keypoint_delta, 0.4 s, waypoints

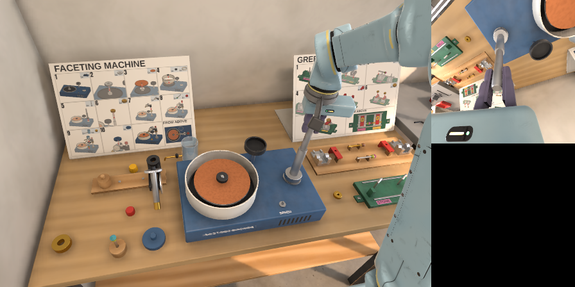R 238 427 488, 0 100 1, -99 0 11, 15. Base. Camera 690, 3 71 70, 100 -4 0

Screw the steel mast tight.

R503500503479500481517500519 B500500500
